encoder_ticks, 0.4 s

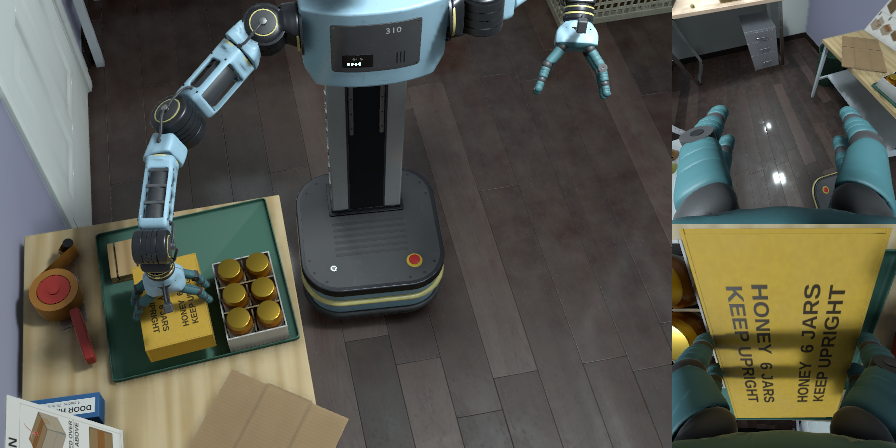R joints 63 51 -52 52 -113 92 -104, 548 -488 877, 0 0 -100, 17 -99 0, 112, tips 19 -76 125, 19 79 123, -19 79 123, -19 -76 124. L joints 103 134 -60 144 -63 65 -91, 330 367 1185, 80 -18 -57, -25 -97 -4, 112, tips 19 66 131, 19 -66 131, -19 -66 131, -19 66 131. Torso joints 684. Base. Camera 1488 -185 2547, -55 3 -84, 10 99 -3
2760,2629,1454,2641,760,3091,859,112,19,-76,125,19,79,123,-19,79,123,-19,-76,124,3219,3578,1369,3684,1332,2784,1009,112,19,66,131,19,-66,131,-19,-66,131,-19,66,131,684,0,0,2048

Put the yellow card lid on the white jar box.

2768,2633,1456,2648,761,3103,862,112,19,-68,129,19,69,128,-19,64,130,-19,-68,128,3220,3578,1369,3685,1333,2784,1008,112,19,66,131,19,-66,131,-19,-66,131,-19,66,131,684,0,0,2048
